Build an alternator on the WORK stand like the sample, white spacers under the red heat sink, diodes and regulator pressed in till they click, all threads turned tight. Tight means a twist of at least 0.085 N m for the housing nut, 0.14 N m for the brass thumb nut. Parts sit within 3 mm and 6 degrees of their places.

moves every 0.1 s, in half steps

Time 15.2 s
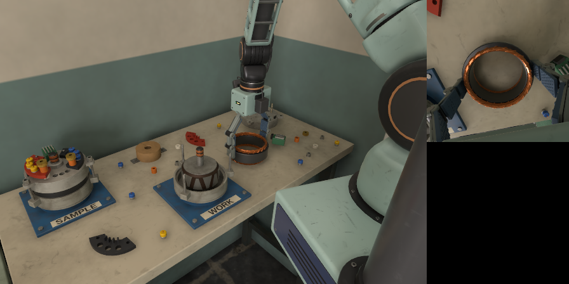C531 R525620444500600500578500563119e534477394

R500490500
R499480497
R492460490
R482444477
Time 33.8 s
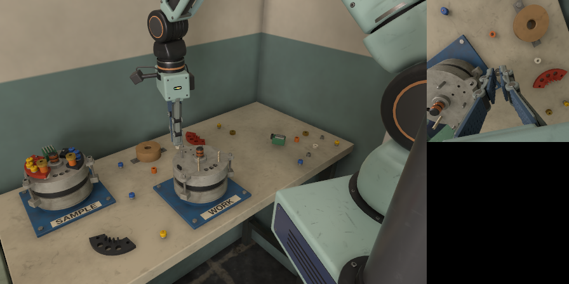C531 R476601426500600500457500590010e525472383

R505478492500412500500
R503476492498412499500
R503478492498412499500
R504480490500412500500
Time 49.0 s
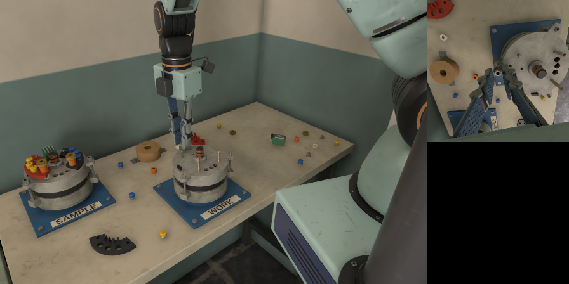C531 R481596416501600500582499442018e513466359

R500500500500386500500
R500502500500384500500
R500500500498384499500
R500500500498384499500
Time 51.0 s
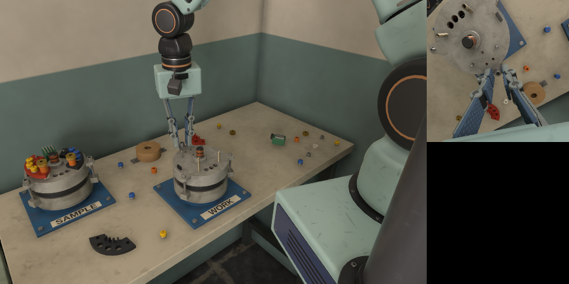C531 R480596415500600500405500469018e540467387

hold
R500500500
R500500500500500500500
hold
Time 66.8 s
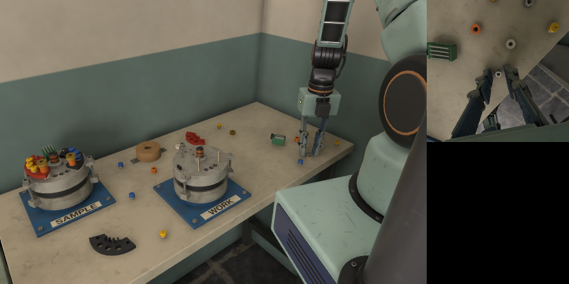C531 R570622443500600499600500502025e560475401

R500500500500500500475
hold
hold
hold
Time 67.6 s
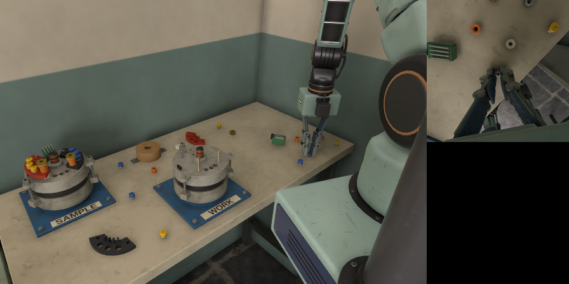C531 R570622443500600499600500502010e560475401

R498484499
R494466494500494500500
R476460482500466500500
R455464470500434500500
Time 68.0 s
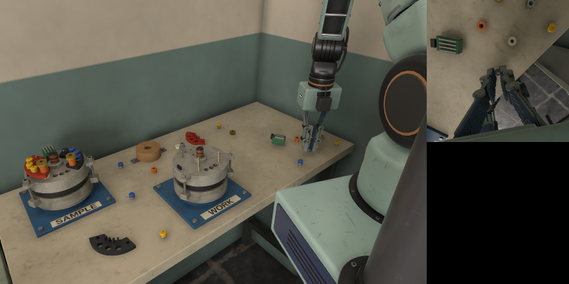C531 R568616442500600499599500512010e560470396

R445466463500414500500
R442468461498410499500
R442472461498410499500
R441472459497410501500
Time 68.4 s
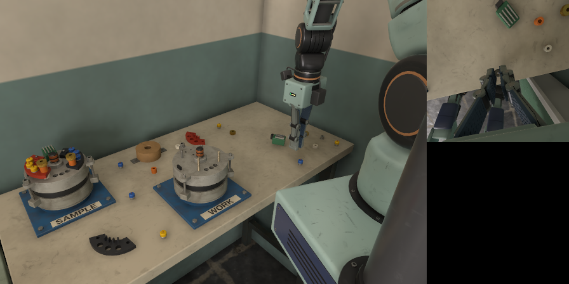C531 R556609434501600500571500570010e559463388

R443472460499410502500
R442472461499410502500
R442472461500410500500
R442472461498412499500
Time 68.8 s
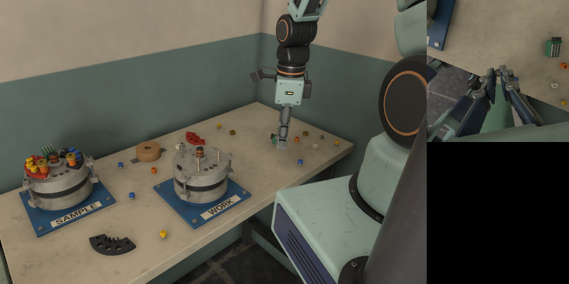C531 R543603425500600500511500599010e559458380

R441472459497412501500
R440472460497410501500
R442472461499410502500
R442474461499410502500e497486475
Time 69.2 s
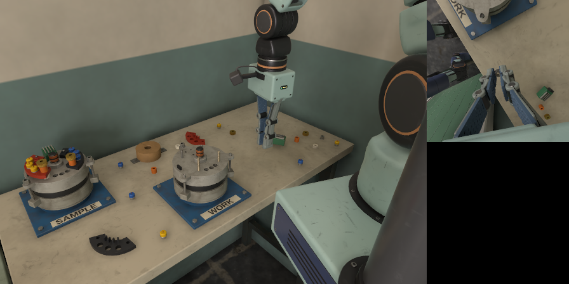C531 R530597416500600500447501585010e560454374

R442472461500410500500
R441472459498410499500
R441472459497410501500
R442474461497410501500
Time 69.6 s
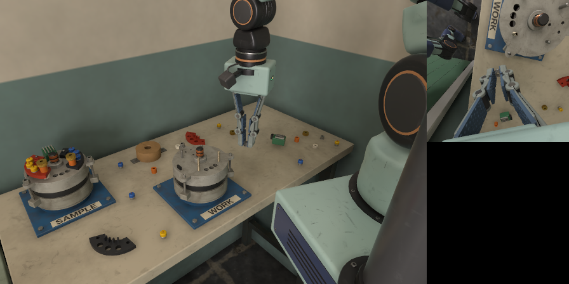C531 R518590407500600500405501533010e559452369

R442476461499410502500
R440478460499412502500
R438484459499410502500
R438490459498410499500
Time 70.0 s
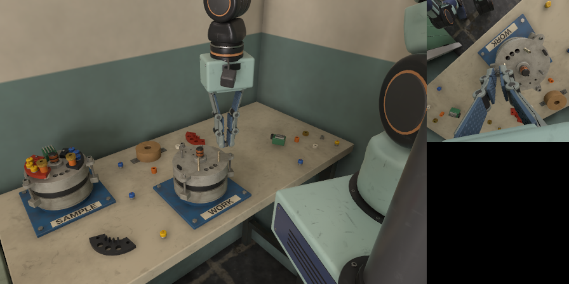C531 R505585398500600500406500466010e558451368

R437494458498410499500
R437494458499412502500
R437492458499410502500
R441498459498414499500e489528548
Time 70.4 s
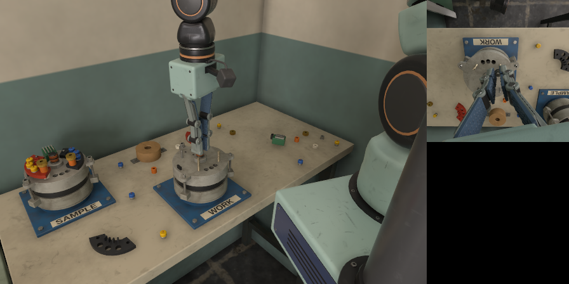C531 R491584389500600500448500415010e554454373

R454520469498438499500e488542568
R470540484499466502500e484542560
R486544492499486502500
R498538496
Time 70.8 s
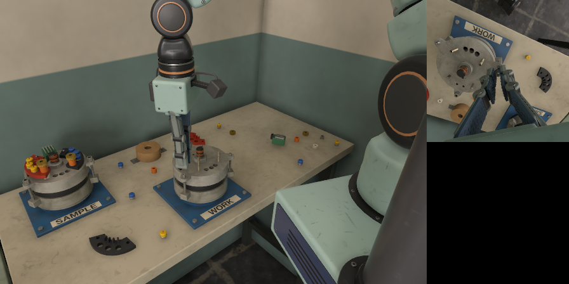C531 R484590384501600499478499403010e550462385

R500522500
hold
hold
hold
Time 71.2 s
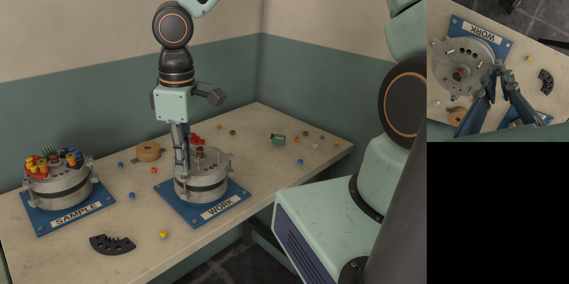C531 R484593384500600499478499403010e549463386

R502506501
R502510501499502502500
R500512500
R500508500500508500500
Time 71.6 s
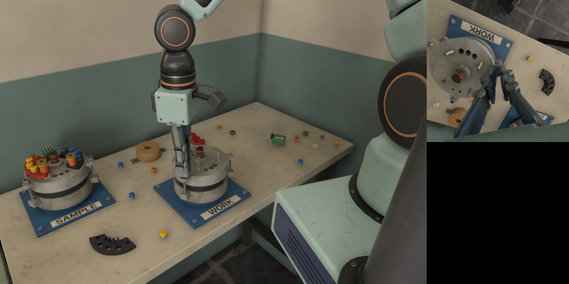C531 R484595384500600499477499403010e549464386

R500504500500538500500
R500502500500572500500
R500502500500596500500
R500502500502608501500
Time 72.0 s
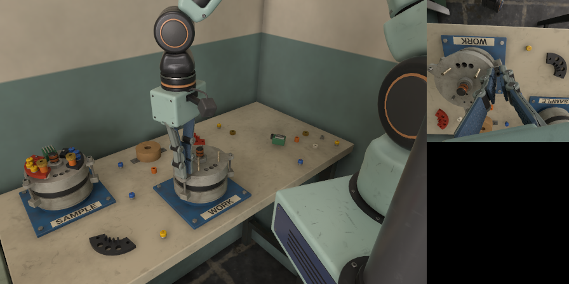C531 R484595384500600499436499423010e546461382

R500502500503614499500
R500502500501614498500
R500502500500614500500
R500502500500614500500
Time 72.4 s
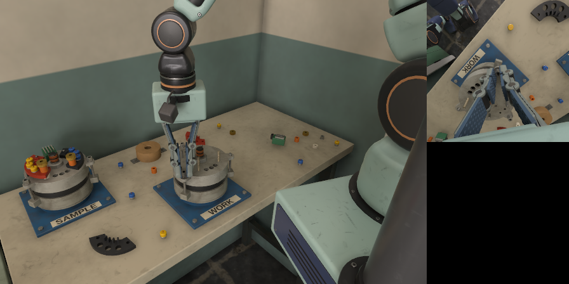C531 R484595384500600499400500497010e542458375

R499502502501612498500
R499502502501612498500
R499502502500614500500
R499502502500612500500
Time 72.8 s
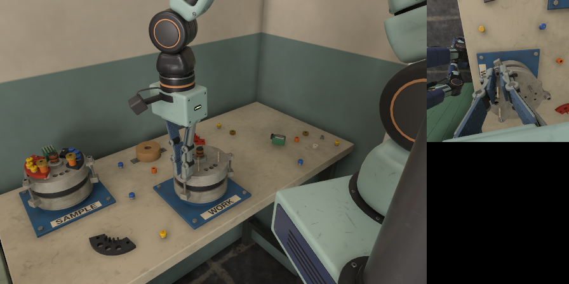C531 R484595384500600499431501572010e538456368

R501502503501614498500
R502502501501614498500
R502502501500612500500
R502502501500612500500
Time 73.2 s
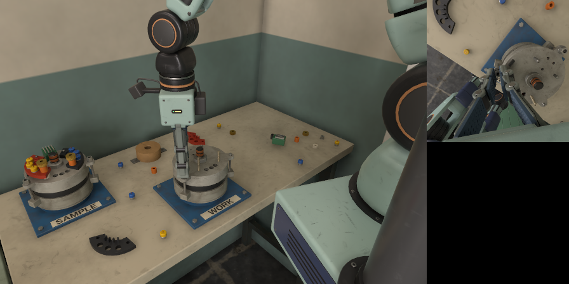C531 R484596384500600499508501600010e534456363

R502502501501614498500
R502502501501614498500
R502502501501614498500
R502502501500612500500e478500467
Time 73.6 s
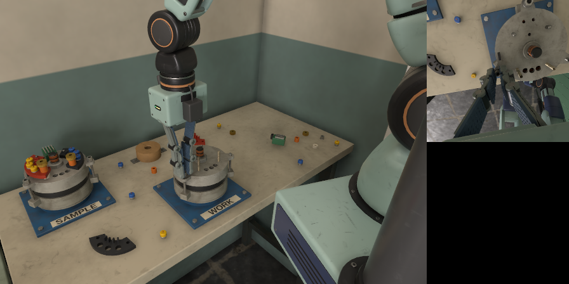C531 R484596385500600499580500560010e530455358

R502502501500612500500
R501502498501612498500
R501502498501612498500
R501502498501612498500
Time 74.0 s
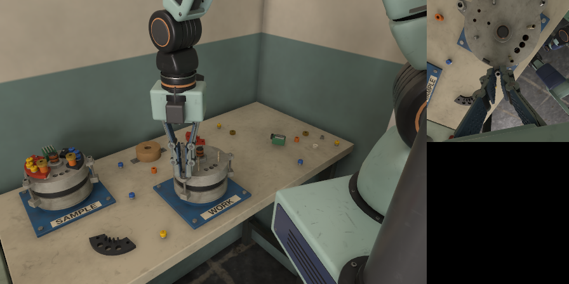C531 R485596385500600499598499480010e526455351

R501502498501610498500
R501502498501614498500
R501502498500614500500
R501502498500612500500
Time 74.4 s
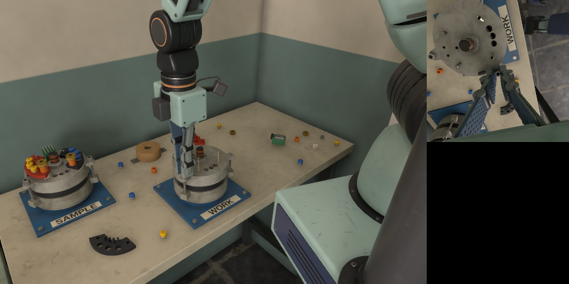C531 R485596385500600500551499414010e523456346

R499502497501612498500
R499502497501612498500
R499502497500612500500
R499502497500612500500
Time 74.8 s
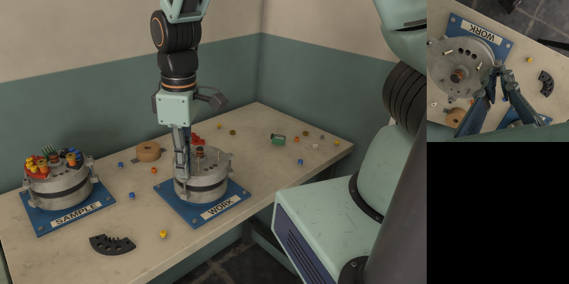C531 R485596385501600500470500405010e519458339

R499502497500602500500e472516461
R499502497500590500500e465522450
R498502499501554498500
hold
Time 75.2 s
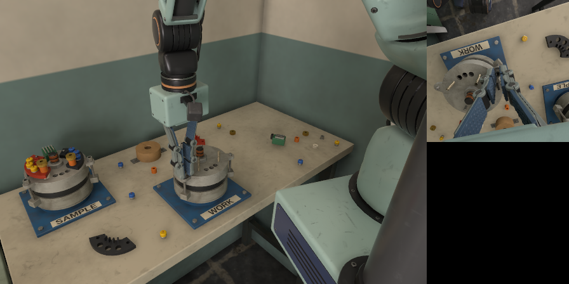C531 R485596385501600500420501440010e513461331

R498502499500502500500
hold
R498500499500500500510
R500500500500500500508
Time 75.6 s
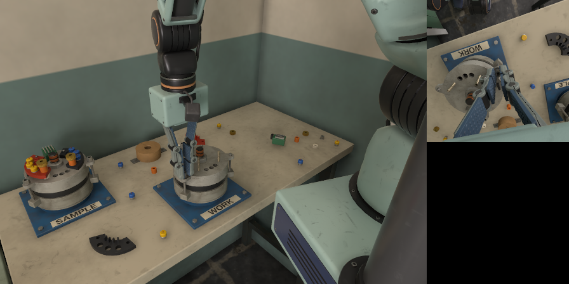C531 R485596385501600500419501441013e513461331

hold
hold
R500500500500492500500
R500498500500460500500
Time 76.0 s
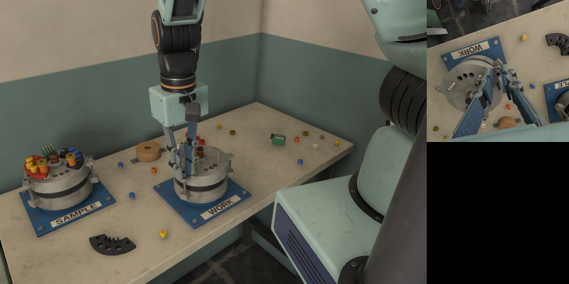C531 R485596385501600501420501439018e513461331

R500496500500426500500
R502496501500402500500
R502498501498390499500
R499498502498388499500
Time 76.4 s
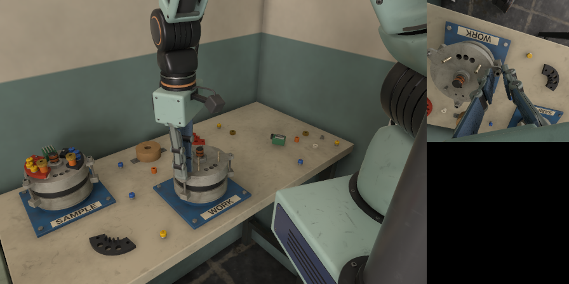C531 R485595384501600500475500403018e518458337

R499500502500386500500
R499500502499384502500
R500500500500384500500
R499498502500386500500
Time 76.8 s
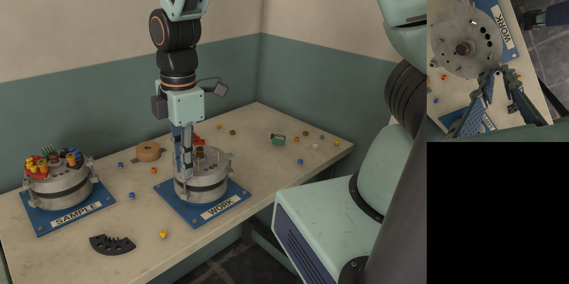C531 R485595385501600500557500418018e522456344

R500500500498384499500
R500500500498384499500
R498500499500384500500
R498500499499386502500
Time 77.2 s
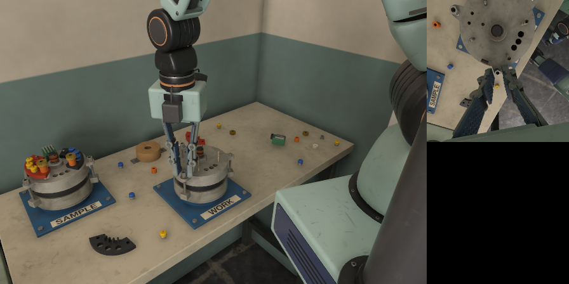C531 R485595384501600500600499491018e526455350

R500500500498386499500
R502500501498386499500
R500500500500386500500
R500500500500386500500
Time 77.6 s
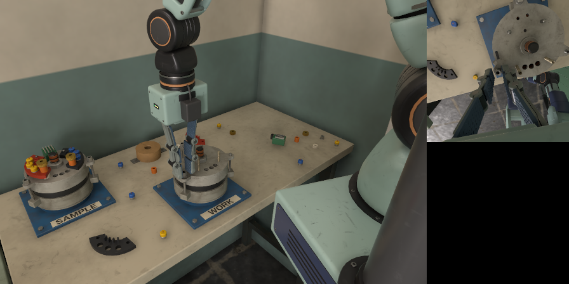C531 R484595384501600500573500569018e530455355

R500500500500384500500
R500500500498386499500
R502500501498386499500
R500500500498386499500
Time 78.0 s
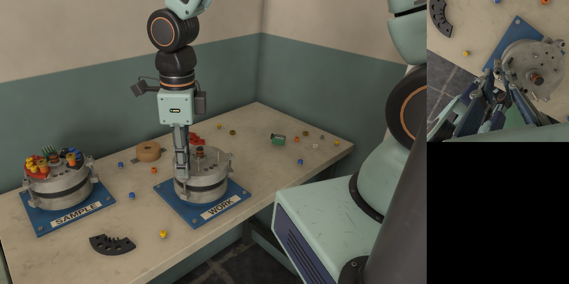C531 R484595384501600500495500600018e533455361

R500502500500386500500
R500502500500386500500e513502520
R500500500498386499500
R500500500498386499500
